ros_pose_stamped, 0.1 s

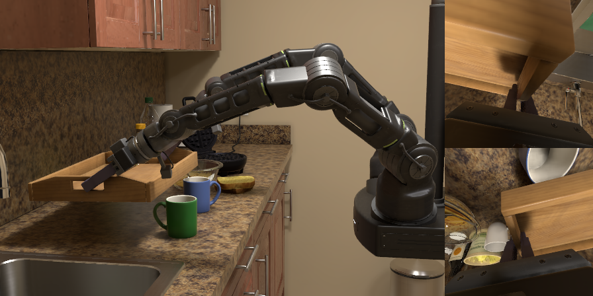R 752 -86 152, 63 0 -77, 0 100 0, 11. L 803 363 157, 83 0 -55, 0 100 0, 11. Camera 223 1633 455, 20 -97 -16, -98 -20 -1
right_pose: {position: {x: 0.7523, y: -0.0859, z: 0.1523}, orientation: {x: 0.000, y: 0.942, z: 0.000, w: 0.336}}
right_gripper: {position: 0.0110}
left_pose: {position: {x: 0.8030, y: 0.3631, z: 0.1565}, orientation: {x: 0.000, y: 0.882, z: -0.001, w: 0.472}}
left_gripper: {position: 0.0109}

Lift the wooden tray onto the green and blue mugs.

right_pose: {position: {x: 0.7051, y: -0.0932, z: 0.1537}, orientation: {x: -0.001, y: 0.942, z: -0.001, w: 0.335}}
right_gripper: {position: 0.0000}
left_pose: {position: {x: 0.7554, y: 0.3568, z: 0.1575}, orientation: {x: 0.000, y: 0.882, z: 0.001, w: 0.471}}
left_gripper: {position: 0.0000}
